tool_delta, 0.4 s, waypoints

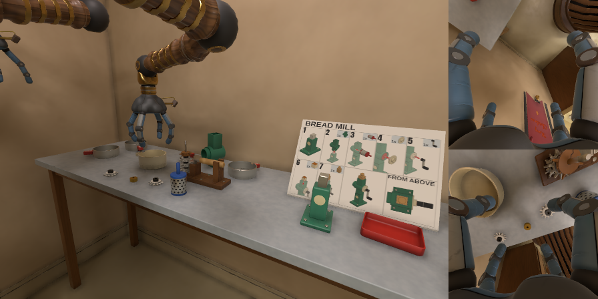R -298 199 884, -1 100 0, -14 0 -99, 131, tips 0 -80 179, 72 0 179, 0 71 179, -69 0 179. L -891 -24 875, 0 100 0, 82 0 -58, 195, tips 0 110 179, 110 0 179, 0 -110 179, -110 0 179. Camera 365, 1 26 97, 100 -3 0

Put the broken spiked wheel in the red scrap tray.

R576486473500500509468t500517500i481500500m500481500r519500500 L501500500500500500500
